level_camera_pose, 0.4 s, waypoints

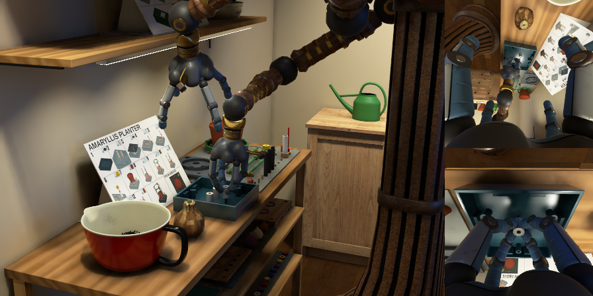R 14 705 1878, -10 99 5, -92 -8 -39, 17, tips 0 -19 179, 19 0 178, 0 18 179, -19 0 179. L -74 376 1639, 8 92 39, -82 28 -50, 195, tips 0 110 179, 110 0 179, 0 -110 179, -110 0 179. Base. Camera 775, 0 29 96, 100 0 0
R504676720490599505408492461017t500500500i500500500m500500500r500500500 L482594660508592539418528450195t500500500i500500500m500500500r500500500 B500500500

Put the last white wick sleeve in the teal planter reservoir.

R504681720490599505408492461003t500515492i481498489m501478488r521501488 L482594660508592538418528449195t500499501
